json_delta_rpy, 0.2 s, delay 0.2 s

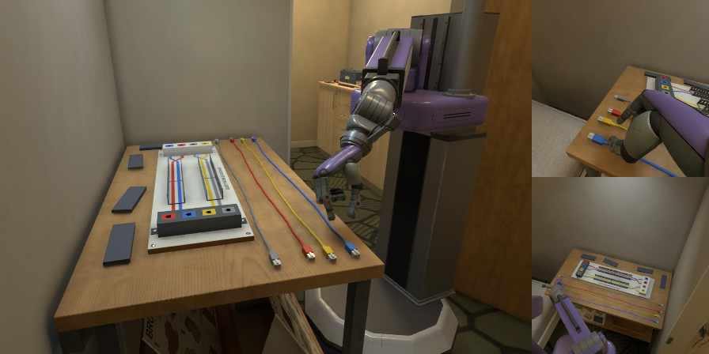R 536 421 52, 9 49 -87, 98 -17 0, 10, tips 15 27 122, 15 68 123, 6 36 87, -9 32 78, -19 32 70. Base. Camera 912 916 349, -38 -86 -35, -91 41 0

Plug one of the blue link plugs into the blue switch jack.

{"arm": {"position": {"x": 0.2, "y": 1.3, "z": -2.0}, "grip": 0.10}}
